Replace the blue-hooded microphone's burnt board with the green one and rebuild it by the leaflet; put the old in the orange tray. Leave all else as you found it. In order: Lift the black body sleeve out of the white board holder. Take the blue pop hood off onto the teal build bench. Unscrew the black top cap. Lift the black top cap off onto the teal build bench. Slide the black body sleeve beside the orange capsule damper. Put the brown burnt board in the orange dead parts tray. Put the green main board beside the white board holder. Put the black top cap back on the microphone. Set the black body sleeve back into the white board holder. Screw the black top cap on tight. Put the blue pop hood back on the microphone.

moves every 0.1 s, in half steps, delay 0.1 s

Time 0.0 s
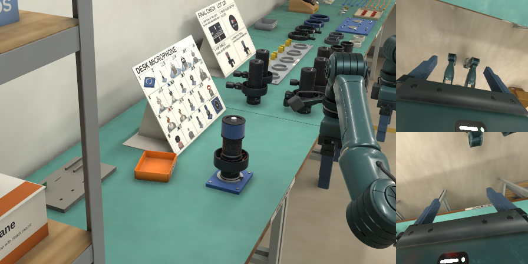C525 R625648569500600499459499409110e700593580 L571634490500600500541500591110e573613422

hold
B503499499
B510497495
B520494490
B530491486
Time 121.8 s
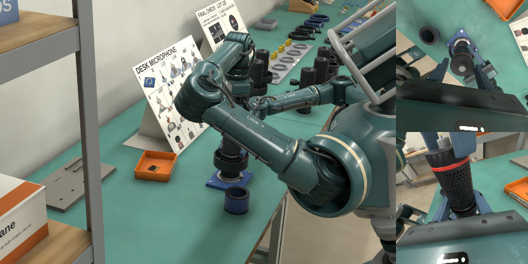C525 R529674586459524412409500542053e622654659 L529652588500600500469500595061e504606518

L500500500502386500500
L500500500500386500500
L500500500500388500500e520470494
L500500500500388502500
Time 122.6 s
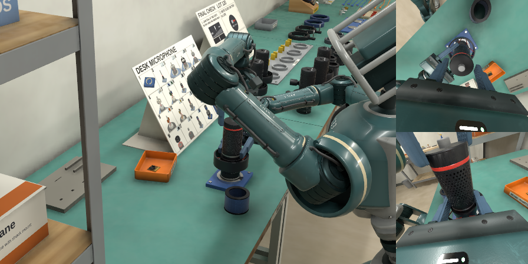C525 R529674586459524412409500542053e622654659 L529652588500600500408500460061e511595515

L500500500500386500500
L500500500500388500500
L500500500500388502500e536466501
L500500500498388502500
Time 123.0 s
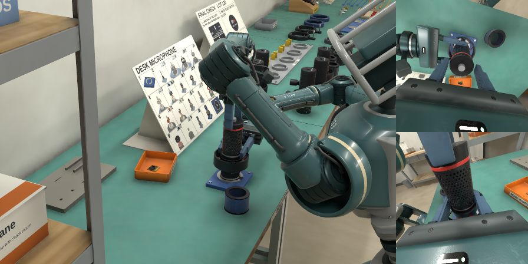C525 R529674586459524412409500542053e622654659 L529652588500600500469501405061e517588514

L500500500498386500500e524480502
L500500500500386500500e506496500
L500500498500386500500
L500500500500412500500e516488501
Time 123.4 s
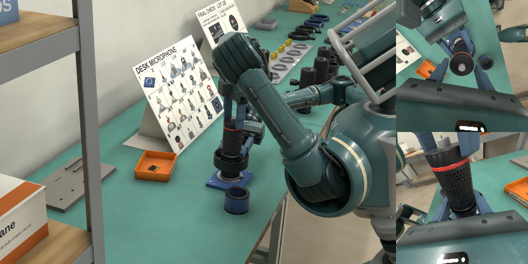C525 R529674586459524412409500542053e622654659 L529652588500600500549500413061e522584515

L500500500500456502500
hold
hold
hold
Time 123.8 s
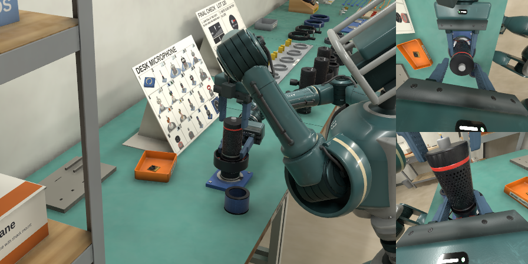C525 R529674586459524412409500542053e622654659 L529652588500600500580500440061e525582515

L500500500500502500486
hold
hold
hold
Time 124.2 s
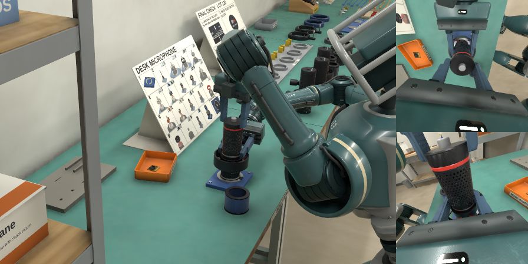C525 R529674586459524412409500542053e622654659 L529652588499600500579501439053e525582515

L500500500500524498500
L500500500500568498493
L500500500500602498504
L502500500500612498500
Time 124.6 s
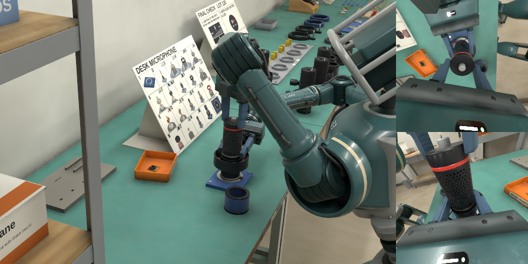C525 R529674586459524412410500543053e622654659 L529652588500600500556501417053e522584514

L502500500500614498500
R500500500 L502500500500614500500
L500500498500614500500e474528502
L500500498500616498500
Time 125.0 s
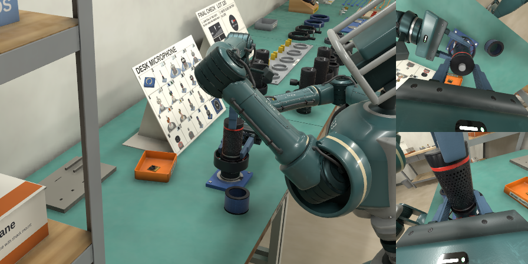C525 R529674586459524412410500543053e622654659 L529652588500600501477500403053e515591515

L500500498498614498500
L500500500498614500500
L500500500500616500500e482526505
L500500498500614500500
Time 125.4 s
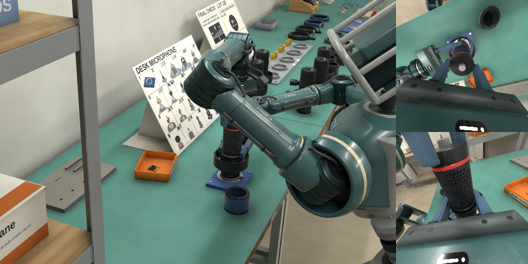C525 R529674586459525412410500543053e622654659 L529652588500600500412500453053e509598516

L500498498500614500500
L500498498500614500500
L500498500500616498500e487524507
L500498500500616498500
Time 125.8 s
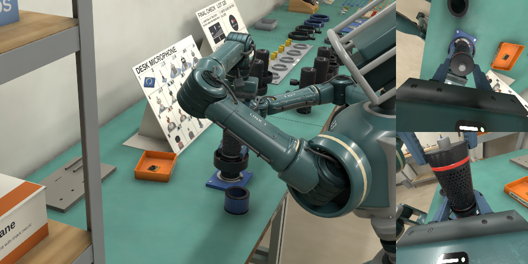C525 R529674585459525412410500543053e622654659 L529652588500600501406499533053e506604517

L500498500498614498500
L500498498498616500500
L500498498500616500500e491522507
L500498498500616498500
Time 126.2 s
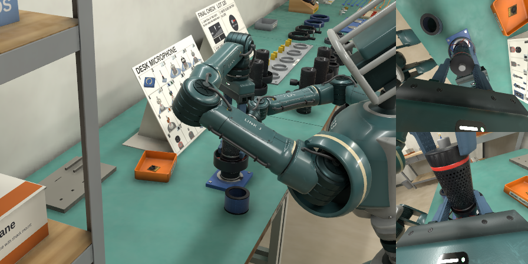C525 R529674586458524412410501543053e622654659 L529652588499600501462499592053e503609519

L500498500498614498500
L500500500498616500500e495520510
L502500500500616500504
L502500500500618500500e496512506
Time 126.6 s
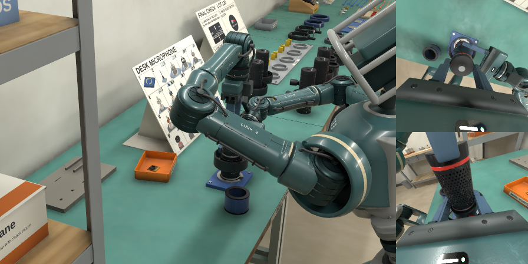C525 R529674586458524412410500543054e622654659 L529652588500600500541500591053e501614520

L500502500498616500500e500498502
L502502500498618500504
L500502498498618500500
L498502500500616500500e495520506
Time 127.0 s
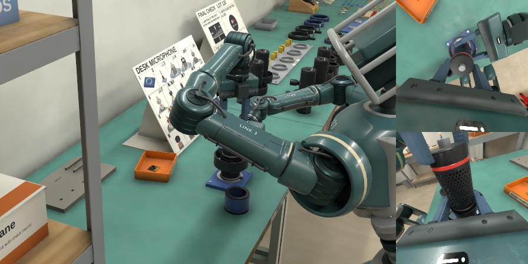C525 R529674586458524412410500543053e622654659 L529652588500600500595500530053e501615521

L500500500500592500500
L500500500500548500500
L500500500500516500500
hold
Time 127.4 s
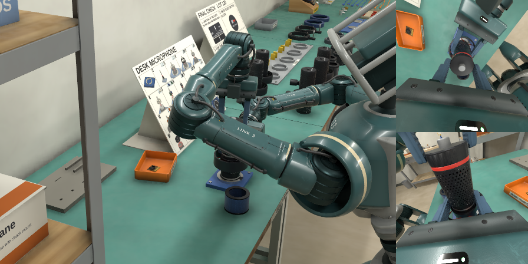C525 R529674586458524412410500543053e622654659 L529652588500600500598500481053e500619522

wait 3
L500502500
hold
hold
L500502500500504500514
L500502500500504500512
L500502500
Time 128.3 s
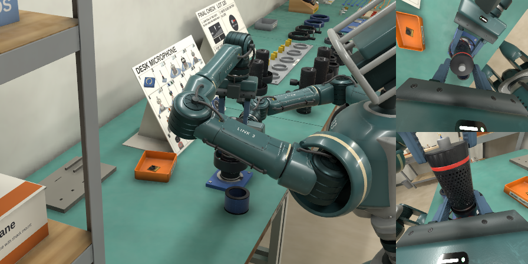C525 R529674586459524412410500543053e622654659 L529652588500600500598500480057e500619522

hold
L500492500
L500478500
L500468498500498500515
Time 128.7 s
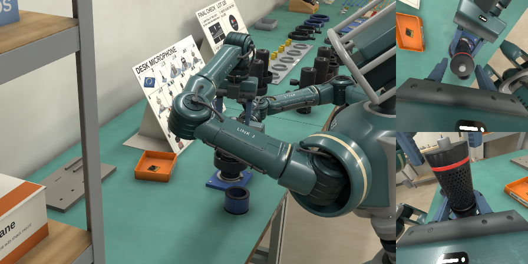C525 R529674586459524412409500542053e622654659 L529651588500600500598500478064e500618522

L500468494500492500500
L501478488500482500500
L501490482500468500500
L502498472500456502500
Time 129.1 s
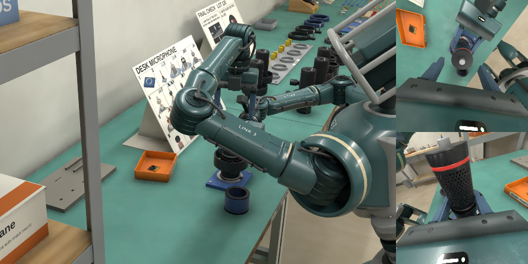C525 R529674586459524412409500542053e622654659 L529646586500600500599500488079e501615520

L503502464500442500500e501474458
L503502458500430500500e505462443
L504502452500420500500e505470441
L504504448500414500500e501484444
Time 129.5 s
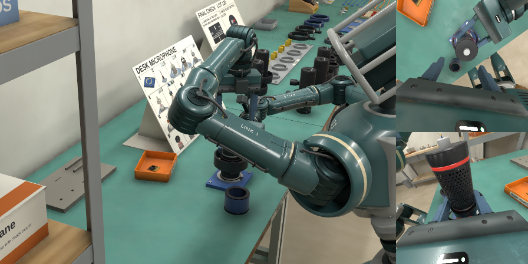C525 R529674586459524412409500542053e622654659 L530646580500600501597500526079e501611513

L503504444500410500500e501488444
L503502444500410500500e503488442
L504502446500410500500e505490443
L504502448500412498500e508492445
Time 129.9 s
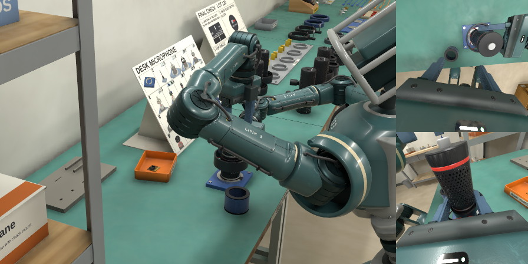C525 R529674586459524412409500542053e622654659 L530647568499600501561500579079e501608500

L504504450500414498500e510494445
L502512456498420500500e508498451
L503526464498426500500e505504461
L502546476500430500500e502510472
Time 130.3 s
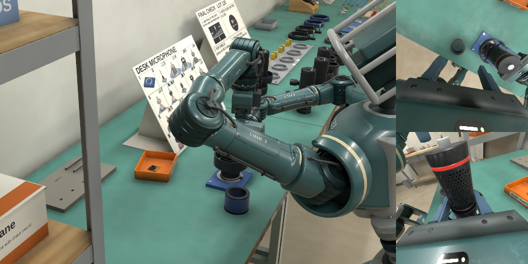C525 R529674586459524412409500542053e622654659 L531648557500600500503500600079e503607489

L501568488500434500500
L502576496500444500500
L502568498500454500500
L500562500500468500500
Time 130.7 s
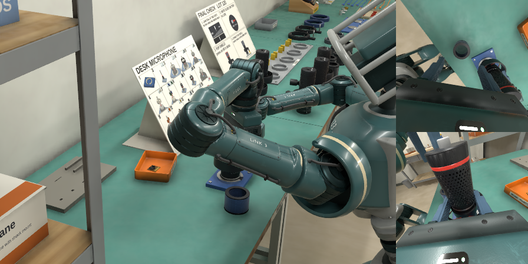C525 R529674586459524412409500542053e622654659 L531663554500600500453500588079e502611485

L500566500500480500500
L500562500500488500500
L500550500
L500530500
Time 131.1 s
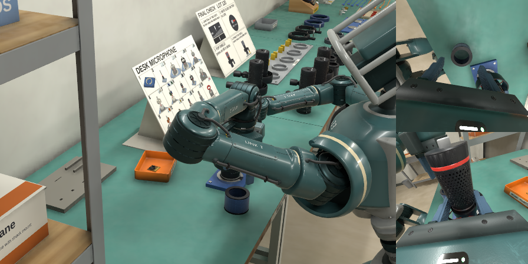C525 R529674586459524412409500542053e622654659 L531675554500600500441500581079e500614486

L500512500
L500502500
hold
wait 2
L500512500
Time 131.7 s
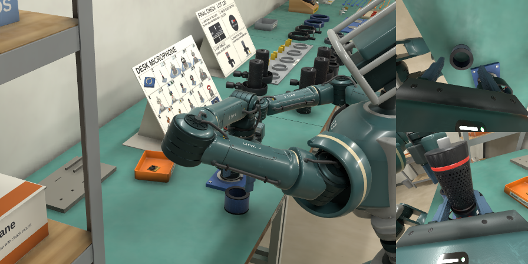C525 R529674586459524412409500542053e622654659 L531679554500600500440500580079e499616487

L500524498
L502538498
L500548500
L500548500
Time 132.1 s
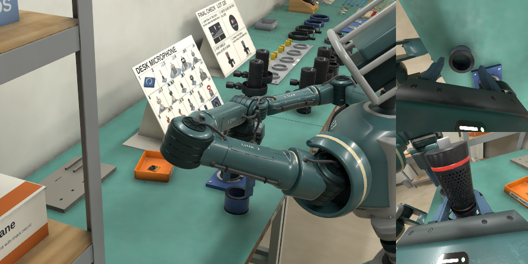C525 R529674586459524412409500542053e622654659 L531684554500600500441500580079e498618487

L500538500
L502528498
L502522498
L500512500
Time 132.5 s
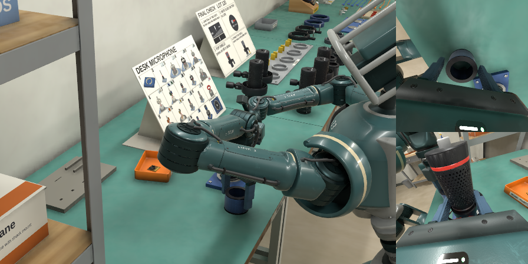C525 R529674586459524412409500542053e622654659 L531692554500600500441500580079e497622489

hold
hold
L500500500500500500460
L500500500500500500460
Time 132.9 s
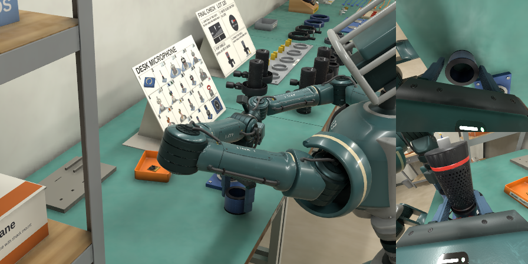C525 R529674586459524412409500542053e622654659 L531694554500600500441500580079e496623489

L500500500500500500460
L500500500500500500460
L500500500500500500490
L500500500500500500490
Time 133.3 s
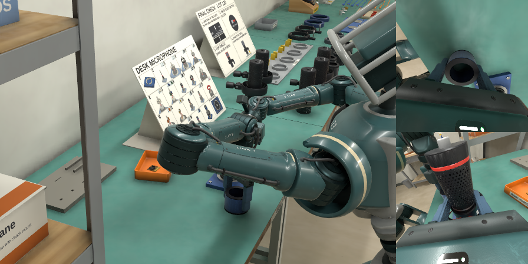C525 R529674586459524412409500542053e622654659 L531694554500600500441500580063e496623489

L500498500500500500490
L500488500
L500472500e505482492
L498450500e509474487
L498436500e511472485
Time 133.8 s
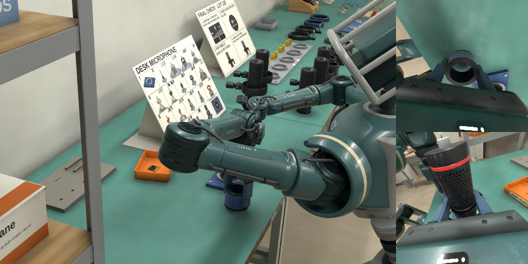C525 R529674586459524412409500542053e622654659 L531690554500600500441500580063e497621489

L500442500
L502460500
L500482500
hold
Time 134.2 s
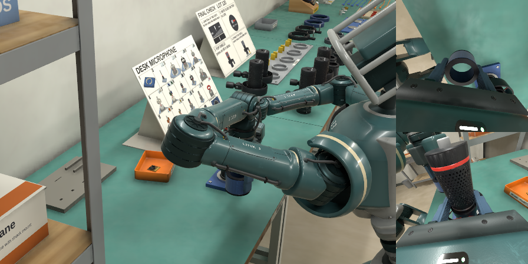C525 R529674586459524412409500542053e622654659 L531679554500600500441500580063e499616486

L500500500
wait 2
L500484502
L500464506
L499434510
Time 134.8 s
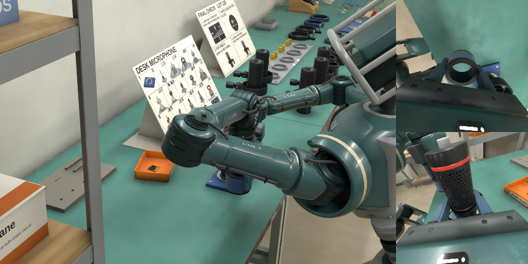C525 R529674586459524412409500542053e622654659 L531678554500600500441500580063e499616486

L499410514e516460505
L499396516
L499394518
L498402528
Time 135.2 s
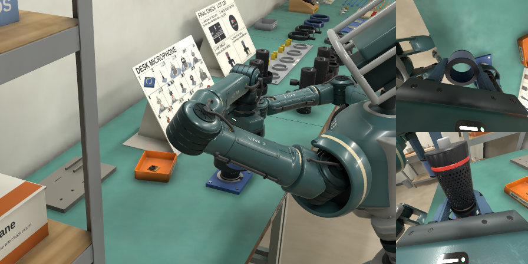C525 R529674586459524412409500542053e622654659 L531657557500600500441500580063e503607488

L498414544e520456543
L495438567
L493464585
L490492597
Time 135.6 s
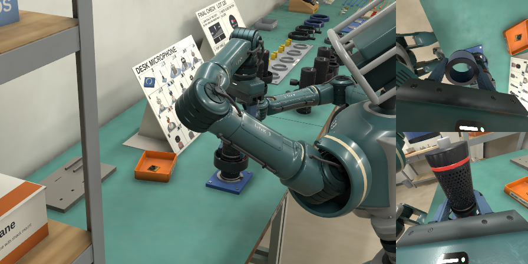C525 R529674586459524412409500542053e622654659 L531641568500600500441500580063e507599501

L490508597
L492512577
L494508551
L498504524
